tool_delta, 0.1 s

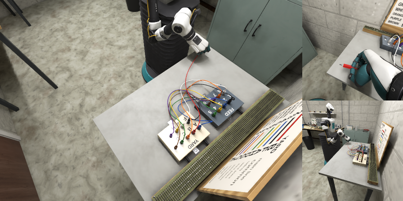R 267 662 683, 34 89 31, 68 -1 -73, 0, tips 17 38 106, 19 54 108, 6 45 62, -10 43 56, -22 42 51. Base. Camera 694, -4 88 47, 100 5 0

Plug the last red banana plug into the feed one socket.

R498523477497483497500t501506497i501495497m500500501r500500500l500500500 B500500500
